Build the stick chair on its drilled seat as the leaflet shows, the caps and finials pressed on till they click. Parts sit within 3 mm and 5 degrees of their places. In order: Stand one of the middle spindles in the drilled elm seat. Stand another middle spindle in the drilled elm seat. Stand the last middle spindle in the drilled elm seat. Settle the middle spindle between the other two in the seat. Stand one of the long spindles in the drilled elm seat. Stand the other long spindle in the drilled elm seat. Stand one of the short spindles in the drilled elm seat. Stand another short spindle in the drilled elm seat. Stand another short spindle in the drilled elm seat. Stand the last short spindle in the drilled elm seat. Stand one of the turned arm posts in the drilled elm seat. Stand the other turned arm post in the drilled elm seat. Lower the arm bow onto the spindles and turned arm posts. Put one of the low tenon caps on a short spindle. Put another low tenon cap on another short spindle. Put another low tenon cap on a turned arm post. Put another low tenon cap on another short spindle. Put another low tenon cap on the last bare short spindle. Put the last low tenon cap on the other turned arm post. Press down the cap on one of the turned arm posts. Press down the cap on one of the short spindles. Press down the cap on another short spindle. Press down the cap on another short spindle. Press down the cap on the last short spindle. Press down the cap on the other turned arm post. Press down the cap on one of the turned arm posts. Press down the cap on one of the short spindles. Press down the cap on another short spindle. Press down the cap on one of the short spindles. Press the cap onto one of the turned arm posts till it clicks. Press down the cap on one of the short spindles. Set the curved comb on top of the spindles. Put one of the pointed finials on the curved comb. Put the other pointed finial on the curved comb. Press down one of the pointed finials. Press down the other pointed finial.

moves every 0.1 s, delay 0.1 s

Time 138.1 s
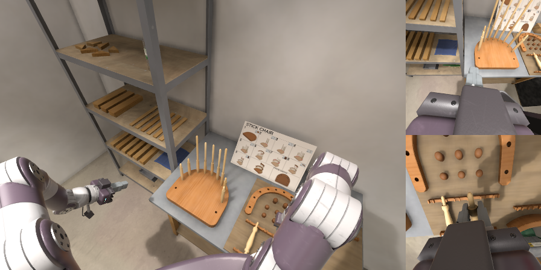C544 R586718322509599510590496457021e578594311 L414675355554557562574503433000e401579296

R475462533511488494500
R472463533511487495500
R468465532512487496500
R465467531513486496500
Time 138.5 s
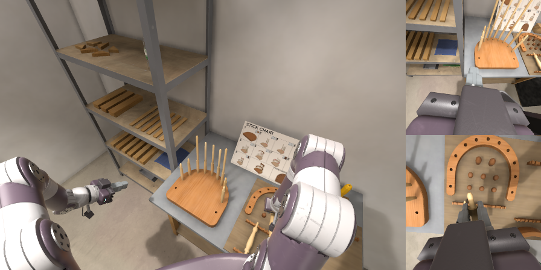C544 R575702337515595528596492473021e564579312 L414675354554557562574503433000e401579296

R462470529514486497500
R460473528514487498500
R458476526514487498500
R457478524515486499500
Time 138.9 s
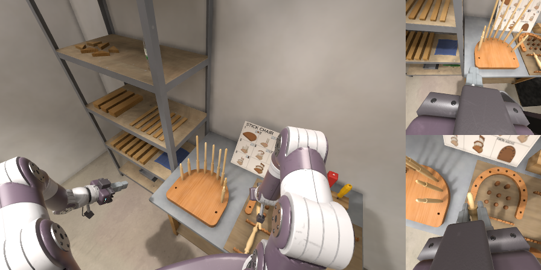C544 R559689350513586549599490490021e550571311 L414675354554557562574503433000e401579296

R455481522515486501500
R454483521515487501500
R453485518515487502500
R451486517515487503500
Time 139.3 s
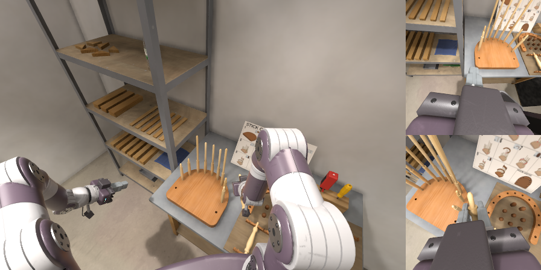C544 R539681360503573568599489508021e539570310 L414675354554557562574503433000e401579296

R450488515515487504500
R450490514515487505500
R449493512515487506500
R448496511515488506500
